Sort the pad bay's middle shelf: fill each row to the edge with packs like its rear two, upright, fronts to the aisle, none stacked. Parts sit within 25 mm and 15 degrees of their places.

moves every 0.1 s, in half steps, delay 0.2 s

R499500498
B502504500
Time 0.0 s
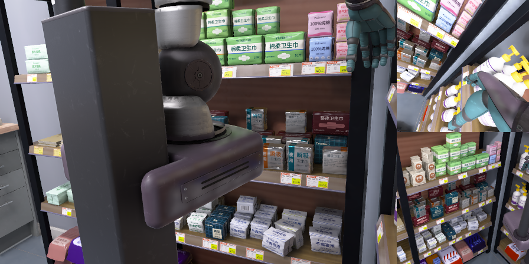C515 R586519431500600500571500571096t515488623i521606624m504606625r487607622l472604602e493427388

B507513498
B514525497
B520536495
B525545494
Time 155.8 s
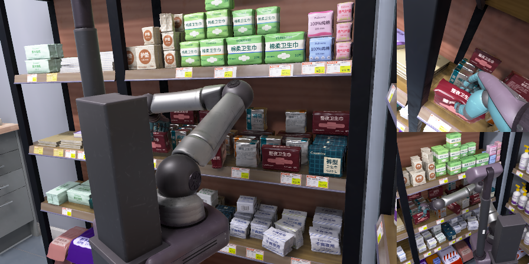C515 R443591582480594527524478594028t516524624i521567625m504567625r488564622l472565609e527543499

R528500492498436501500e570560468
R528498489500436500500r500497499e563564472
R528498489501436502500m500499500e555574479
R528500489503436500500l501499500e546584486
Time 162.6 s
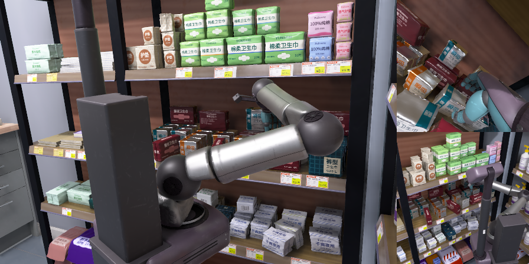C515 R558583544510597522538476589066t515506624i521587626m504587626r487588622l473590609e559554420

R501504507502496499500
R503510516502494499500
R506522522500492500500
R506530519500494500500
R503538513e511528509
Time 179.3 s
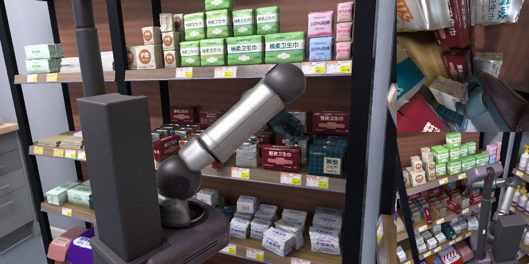C515 R581591537562569463542511590027t515527624i521569625m504569625r487565622l473567609e546527445

R499482498t500502500l500499500
Rt500502500i500498500
Rl500499500
Rt500502499
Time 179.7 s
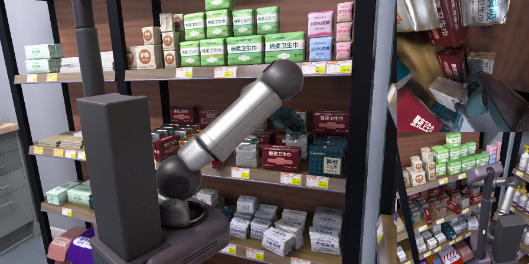C515 R581587537562569463542511590029t515524625i521569625m504568625r487563622l473565609e545526445

Rl500499500
hold
hold
R493492498500496497500
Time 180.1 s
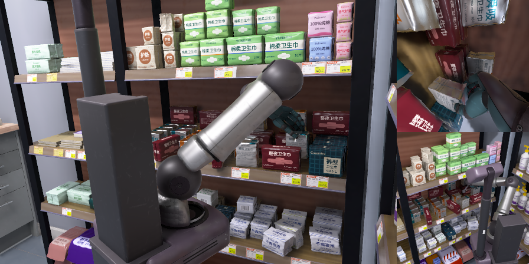C515 R581587537562569463542511590030t516523624i521569626m504568625r487563622l473564609e545526445

R486486502500490494500e498496491
R473474505502480490500e494490481
R458466507504470486500e488484471
R443454510504458480500e480476459
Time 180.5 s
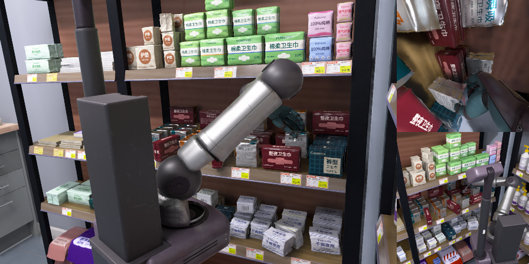C515 R579586538565568465539510592031t516523624i521569626m504568625r487563622l473564609e545525443

R428448515507450478500e477474452
R418444518509444477500e480478446
R414444519510442478500e484486442
R410446522513440481500e492498441
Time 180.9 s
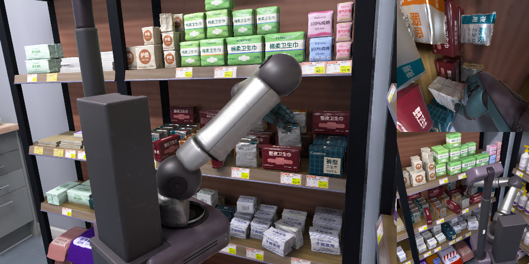C515 R570578541578561484516504599030t516523624i521569626m504568625r487563622l473564609e541521436

R406448523513438484500e500508442
R400452525512436490500
R396456529510436494500
R391462530509436498500
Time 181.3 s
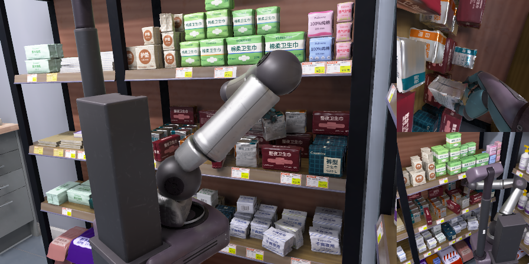C515 R555569547584552517481498598030t516523624i521569626m504568625r487563622l473564609e540521426

R386470533506434500500
R383476533503436503500e519520497
R380482532501436504500
R378490534502438506500
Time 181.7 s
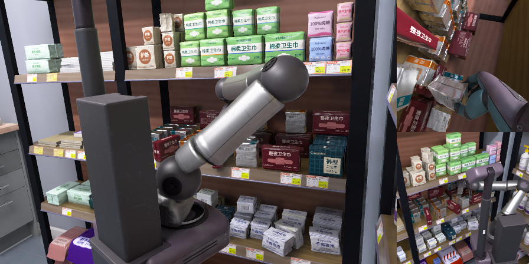C515 R537563554572549549446495584030t516523624i521569626m504568625r487563622l473564609e542524422

R376496533504438507500
R376502531505440506500e557566559
R377506529505440506500
R376508528508440506500
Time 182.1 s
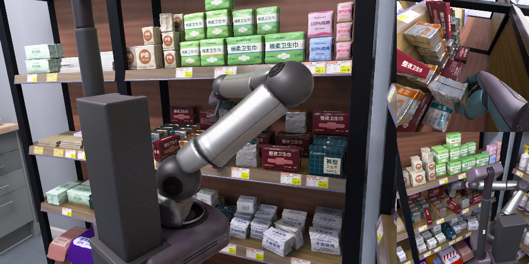C515 R515562561548550572420492559030t516523624i521569626m504568625r487563622l473564609e548530428

R376510525508440506500
R375512524509440508500
R375510524509440508500
R375508524508438509500e515660646
